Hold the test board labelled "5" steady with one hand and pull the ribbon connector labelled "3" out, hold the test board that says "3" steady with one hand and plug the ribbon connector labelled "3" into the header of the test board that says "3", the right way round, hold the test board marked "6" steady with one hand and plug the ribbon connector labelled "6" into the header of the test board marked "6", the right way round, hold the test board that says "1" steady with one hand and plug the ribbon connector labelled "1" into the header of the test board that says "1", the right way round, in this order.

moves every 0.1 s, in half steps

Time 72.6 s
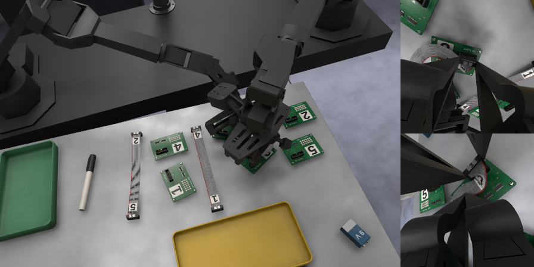C556 R520655341546565439411531466000 L516651332506600503426506433024

hold
hold
hold
hold
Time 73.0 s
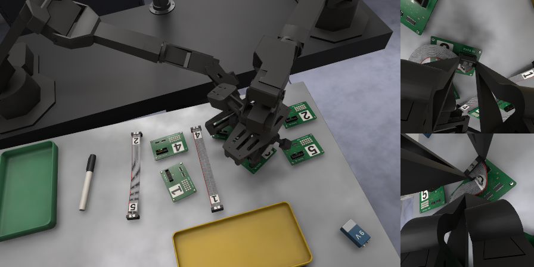C556 R520655341546565439411531466000 L516651332506600503426506433024

hold
L494496500
L496496499
L499498497
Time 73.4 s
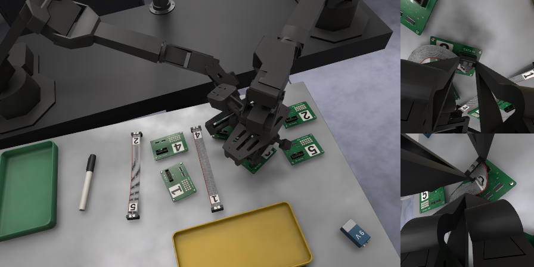C556 R520655341546565439411531466000 L516651332506600503426506433024

hold
hold
L499496497
hold
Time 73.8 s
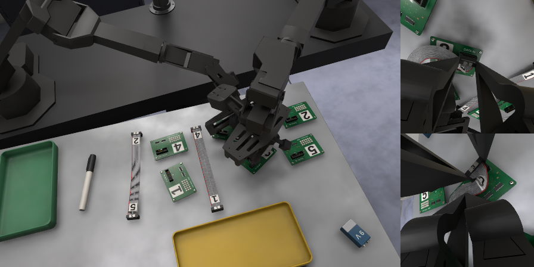C556 R520655341546565439411531466000 L516651332506600503426506433024

L499496497
hold
hold
R497514501501502503500 L499498497
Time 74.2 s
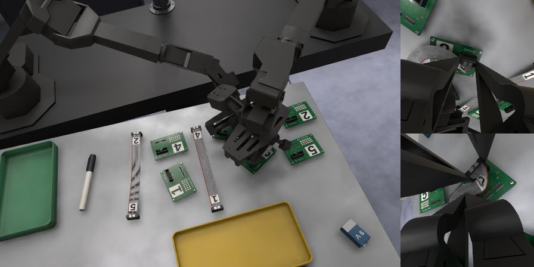C556 R520655341546565439411531466000 L516651332506600503426506433024

R496518500 L500502496501500498500
R495524502502502505500 L502508494505500493500
R495528502 L503514497508498490500
L499514497501500496500
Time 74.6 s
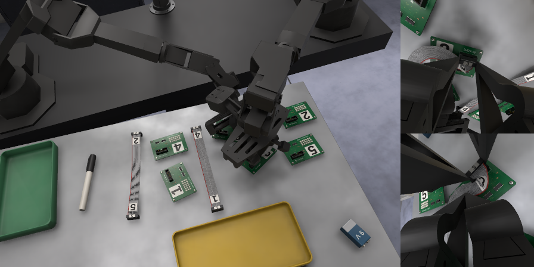C556 R520655341546565439411531466000 L516653333509599507426512433024

L491512501496502505500
L492514504490504511500
L497524509494504511500
L505540510502502501500
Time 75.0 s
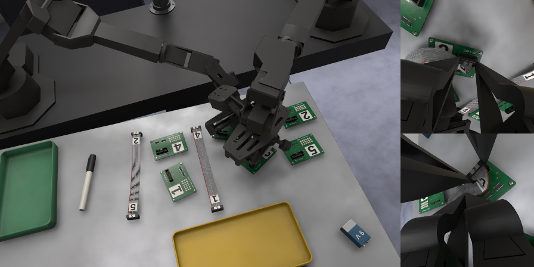C556 R520655341546565439411531466000 L515651331503600499425502434024

L511554510514498490500
L510558512520498486500
L504544506515498488500
L503526503507500494500
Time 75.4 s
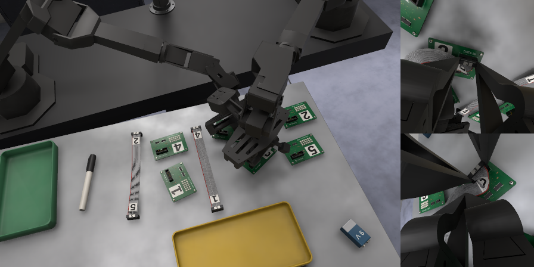C556 R520655341546565439411531466000 L516653332507600504426508434024

L501516503500500500500
L501510503499500502500
L500498500497500501500
L498470495492500504500
